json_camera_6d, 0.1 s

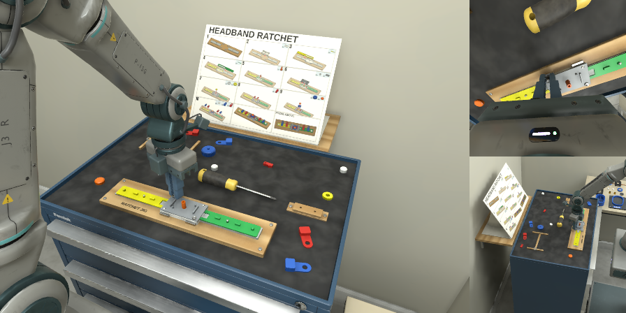R -133 78 765, 0 82 57, 75 37 -54, 8. Base. Camera 538, 0 -82 -57
{"arm": {"position": [-0.133, 0.078, 0.765], "rotation": [0.658, -0.431, 0.617, 0.753, 0.375, -0.541], "gripper": 0.008}, "base": [0.000, 0.000, 0.000]}

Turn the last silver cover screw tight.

{"arm": {"position": [-0.135, 0.078, 0.766], "rotation": [0.382, -0.528, 0.758, 0.924, 0.217, -0.314], "gripper": 0.018}, "base": [0.000, 0.000, 0.000]}
